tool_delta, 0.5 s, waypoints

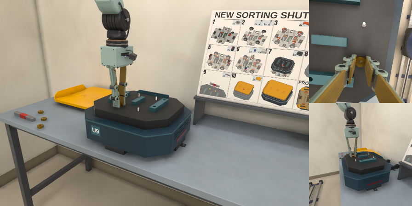R -150 323 895, 0 100 0, -51 0 -86, 26. Base. Camera 510, 1 34 94, 100 -3 0

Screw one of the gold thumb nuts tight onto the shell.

R500500500500500594487 B500500500
